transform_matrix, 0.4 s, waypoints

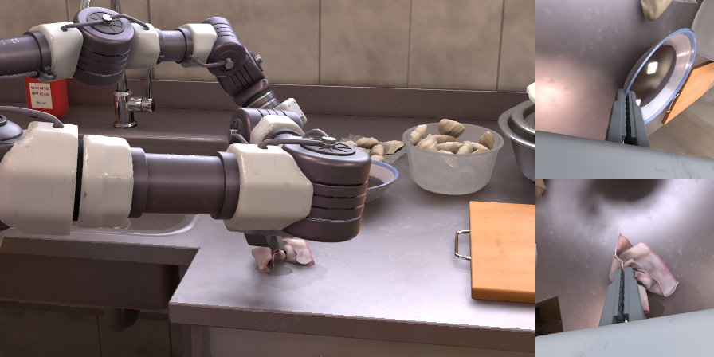R 586 24 5, 46 38 -80, 64 -77 0, 3. L 763 176 34, 29 -50 -82, 42 -71 57, 2. Camera -139 -1018 627, 53 77 -37, 82 -57 -2
right matrix: 0.613 0.641 0.461 0.586 0.515 -0.767 0.383 0.024 0.599 0.002 -0.801 0.005; gripper: 0.003
left matrix: 0.862 0.415 0.290 0.763 0.507 -0.705 -0.496 0.176 -0.001 0.574 -0.819 0.034; gripper: 0.002

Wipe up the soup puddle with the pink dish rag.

right matrix: 0.613 0.641 0.462 0.625 0.513 -0.768 0.384 -0.027 0.601 0.001 -0.800 0.004; gripper: 0.000
left matrix: 0.864 0.411 0.290 0.764 0.503 -0.705 -0.500 0.175 -0.001 0.578 -0.816 0.034; gripper: 0.001
